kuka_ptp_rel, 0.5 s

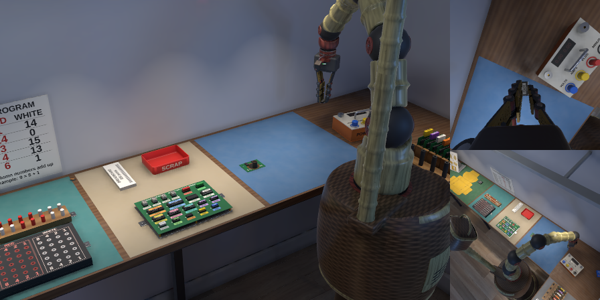R joints 41 22 28 78 0 50 38, 516 -419 142, 1 -2 -100, -98 -21 -1, 13. Torso joints 248. Base. Camera -535 1259 990, 60 -63 -49, -73 -69 -1

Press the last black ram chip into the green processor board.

PTP_REL {A1 -11.26, A2 -10.36, A3 4.08, A4 11.93, A5 0.13, A6 -5.37, A7 17.01}
GRIP(0.0)
